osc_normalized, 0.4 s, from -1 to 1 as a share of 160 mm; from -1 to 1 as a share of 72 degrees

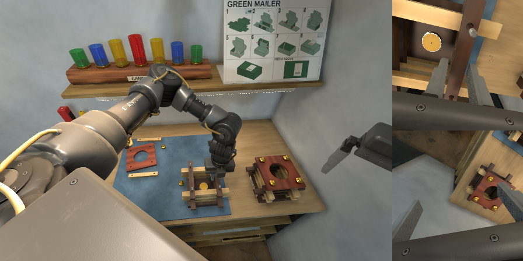R 404 -157 468, 0 0 -100, 19 98 0, 110. L 451 144 130, 0 0 -100, 59 -81 0, 28. Base. Head 32 46. Camera 119 43 762, 59 37 -72, 53 -85 0

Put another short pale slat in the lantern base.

[0.000, 0.000, 0.000, 0.000, 0.000, 0.000, -1.00, -0.111, 0.316, 0.123, 0.000, -0.001, -0.173, 0.44, 0.000, 0.000, 0.000, 0.000, 0.000]
